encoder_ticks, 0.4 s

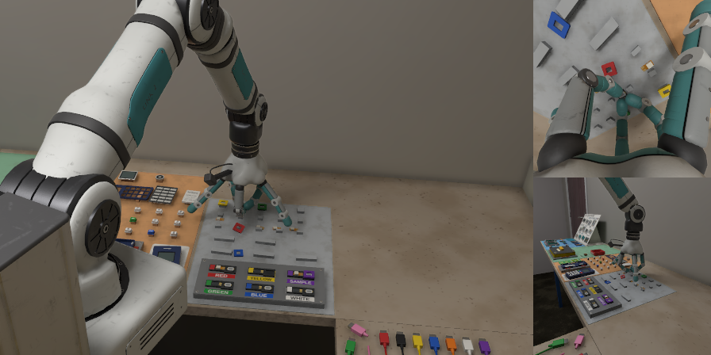R joints -6 56 85 -1 42 -10, 648 60 28, -4 -1 -100, 96 29 -5, 10, tips 0 -13 133, 110 -36 132, 8 11 133, -8 11 133, -107 -35 134. Torso joints 736. Base. Camera -356 -451 822, 77 35 -53, 44 -90 4
1980,2680,3014,2040,2526,1932,10,0,-13,133,110,-36,132,8,11,133,-8,11,133,-107,-35,134,736,0,0,2048

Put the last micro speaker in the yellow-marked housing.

2051,2589,3205,2040,2414,1835,8,0,-12,132,110,-36,132,7,10,132,-7,10,131,-107,-35,134,736,0,0,2048
